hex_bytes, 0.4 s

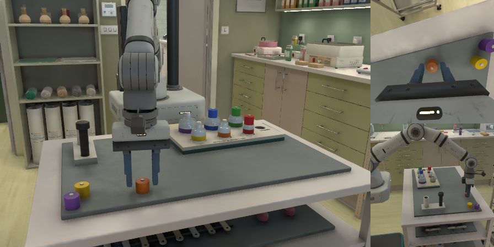R -87 311 629, 0 100 0, -99 0 -17, 42. Base. Camera 351, 0 29 96, 100 -1 0

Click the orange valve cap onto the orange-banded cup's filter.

7FF7F986A8008008009E0800800800
